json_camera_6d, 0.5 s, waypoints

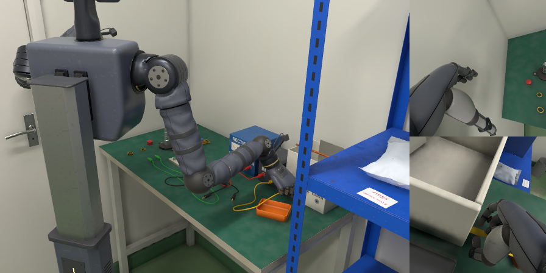R 314 209 1434, 19 70 69, 61 46 -64, 11, tips 16 28 106, 18 64 108, 7 44 65, -10 42 58, -22 40 53. L -423 -305 1689, 0 92 39, -29 38 -88, 96, tips 15 12 123, 21 -106 124, 4 -106 125, -13 -107 122, -28 -104 102. Base. Camera 785, 0 -92 -39
{"right": {"position": [0.314, 0.209, 1.434], "rotation": [0.769, -0.538, 0.344, 0.611, 0.463, -0.642], "gripper": 0.011, "thumb": [0.016, 0.028, 0.106], "index": [0.018, 0.064, 0.108], "middle": [0.007, 0.044, 0.065], "ring": [-0.010, 0.042, 0.058], "little": [-0.022, 0.040, 0.053]}, "left": {"position": [-0.423, -0.305, 1.689], "rotation": [0.956, 0.114, -0.269, -0.292, 0.375, -0.880], "gripper": 0.096, "thumb": [0.015, 0.012, 0.123], "index": [0.021, -0.106, 0.124], "middle": [0.004, -0.106, 0.125], "ring": [-0.013, -0.107, 0.122], "little": [-0.028, -0.104, 0.102]}, "base": [0.000, 0.000, 0.000]}

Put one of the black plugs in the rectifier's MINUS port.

{"right": {"position": [0.314, 0.203, 1.431], "rotation": [0.769, -0.538, 0.344, 0.611, 0.463, -0.642], "gripper": 0.011, "thumb": [0.017, 0.028, 0.106], "index": [0.018, 0.066, 0.108], "middle": [0.006, 0.044, 0.074], "ring": [-0.010, 0.041, 0.064], "little": [-0.021, 0.039, 0.059]}, "left": {"position": [-0.423, -0.305, 1.689], "rotation": [0.956, 0.113, -0.269, -0.292, 0.375, -0.880], "gripper": 0.096, "thumb": [0.015, 0.012, 0.123], "index": [0.021, -0.106, 0.124], "middle": [0.004, -0.106, 0.125], "ring": [-0.013, -0.107, 0.122], "little": [-0.028, -0.104, 0.102]}, "base": [0.000, 0.000, 0.000]}
